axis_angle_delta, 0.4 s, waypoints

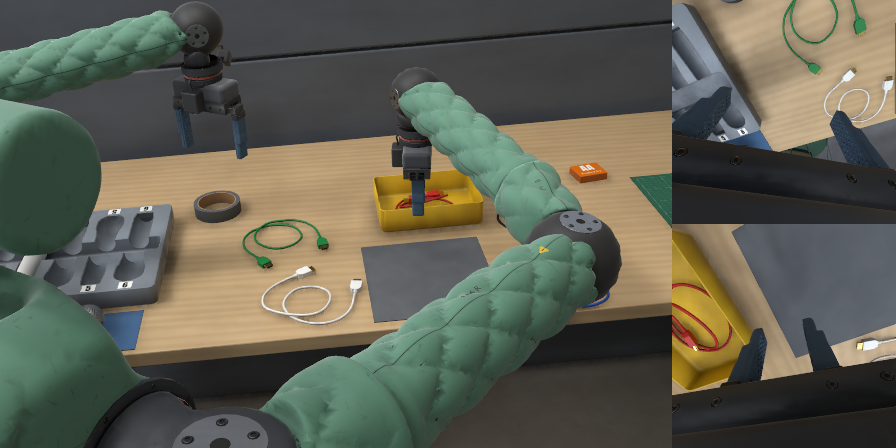R 938 17 98, -1 0 -100, -91 -41 1, 41. L 763 326 231, 0 0 -100, 0 -100 0, 110. Camera -272 -603 827, 73 48 -49, 52 -85 -7

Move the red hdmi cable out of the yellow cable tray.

right position: 9.2 6.5 -1.1; rotation: -0.01 -0.04 -1.00 21.5
left position: 0.0 0.0 0.0; rotation: 0.65 -0.75 0.09 0.1
